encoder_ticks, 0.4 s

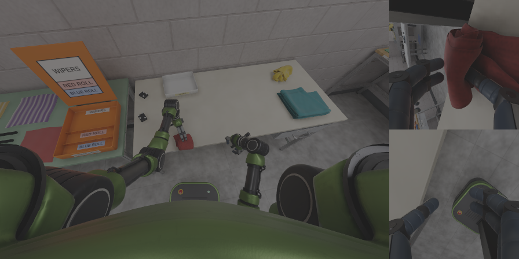R joints 15 -24 129 36 -75 123, 382 -231 882, 14 2 -99, -75 -65 -12, 43, tips 0 -30 145, 12 29 147, -12 29 147. L joints -9 22 68 10 -104 -145, 452 74 846, -77 -35 -53, 48 22 -85, 28, tips 0 23 146, 12 -22 147, -12 -22 146. Torso joints 658. Base. Head 0 62. Camera 97 0 1645, 47 0 -88, 0 -100 0
2223,1779,3515,2461,1195,3444,43,0,-30,145,12,29,147,-12,29,147,1941,2294,2822,2164,862,401,28,0,23,146,12,-22,147,-12,-22,146,658,0,0,2048,2048,2753

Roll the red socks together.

2224,1778,3515,2461,1195,3443,42,0,-31,145,12,29,147,-12,29,146,1959,2328,2806,2135,879,383,28,0,24,145,12,-23,147,-12,-22,147,658,0,0,2048,2048,2753
